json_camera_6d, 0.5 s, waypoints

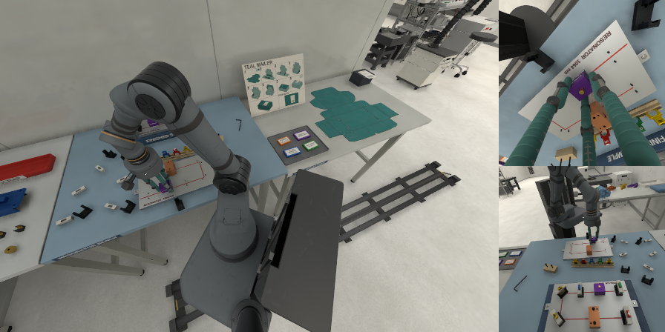R -354 86 702, 1 58 82, -92 33 -22, 42. Base. Camera 665, 0 -58 -81
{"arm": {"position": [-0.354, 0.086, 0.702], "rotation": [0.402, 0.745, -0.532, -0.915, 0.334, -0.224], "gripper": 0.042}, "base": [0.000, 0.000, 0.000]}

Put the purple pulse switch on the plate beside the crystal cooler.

{"arm": {"position": [-0.354, 0.086, 0.702], "rotation": [0.402, 0.745, -0.533, -0.916, 0.335, -0.223], "gripper": 0.057}, "base": [0.000, 0.000, 0.000]}
